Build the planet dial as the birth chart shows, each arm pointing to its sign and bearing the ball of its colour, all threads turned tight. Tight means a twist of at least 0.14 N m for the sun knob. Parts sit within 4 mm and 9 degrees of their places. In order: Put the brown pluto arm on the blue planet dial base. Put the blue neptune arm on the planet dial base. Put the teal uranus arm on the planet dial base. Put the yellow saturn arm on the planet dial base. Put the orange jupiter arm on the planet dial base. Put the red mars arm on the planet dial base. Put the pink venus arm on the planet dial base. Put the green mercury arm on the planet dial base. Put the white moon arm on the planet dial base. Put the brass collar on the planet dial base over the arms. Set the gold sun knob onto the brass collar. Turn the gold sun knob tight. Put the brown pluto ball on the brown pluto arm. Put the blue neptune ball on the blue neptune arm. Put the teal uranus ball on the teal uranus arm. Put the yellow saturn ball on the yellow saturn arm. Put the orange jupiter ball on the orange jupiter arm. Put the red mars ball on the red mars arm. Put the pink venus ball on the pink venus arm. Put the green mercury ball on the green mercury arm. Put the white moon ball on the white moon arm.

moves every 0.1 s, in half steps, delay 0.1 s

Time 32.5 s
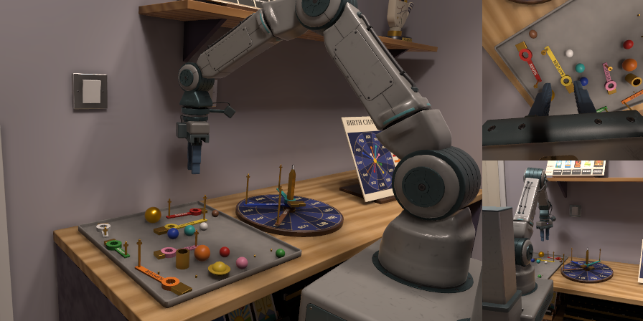C513 R468571497500600500547500412034e537472459

R424586447500446500500e435554505
R439598457500464500500
R462590474500480500500
R482572488
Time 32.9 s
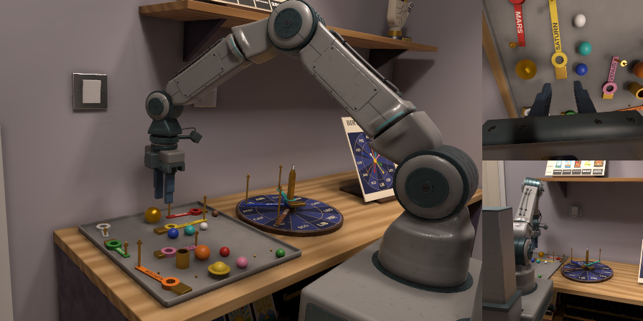C513 R455589487501600500571499429034e525483460

R495538497
hold
hold
hold
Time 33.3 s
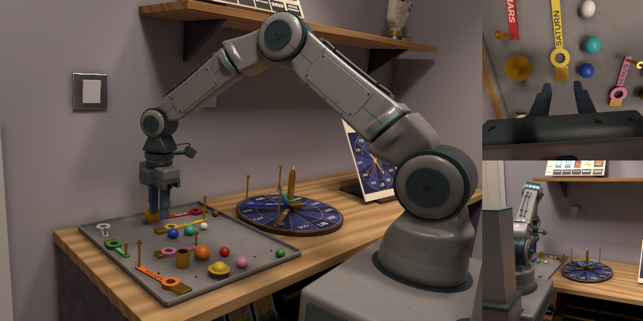C513 R455594487501600500571499430034e523486461

R500500500
hold
R500514500
R499538502500502500500
R498554504500504500500
